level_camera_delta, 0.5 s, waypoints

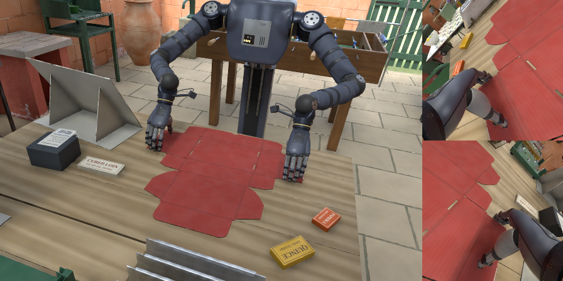R -149 623 1012, 2 100 8, -30 8 -95, 96, tips 15 -12 123, 21 106 124, 4 107 125, -13 107 122, -28 104 102. L 303 623 869, 3 100 8, 30 -8 95, 96, tips 15 12 123, 21 -106 124, 4 -108 125, -13 -107 122, -28 -104 102. Base. Camera 1422, 3 52 85, 100 -5 0

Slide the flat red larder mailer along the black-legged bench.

R530500580502498500500t500500500i500500500m501495501r500500500 L525505570501498500500t500500500i500501501m500506501 B500500500
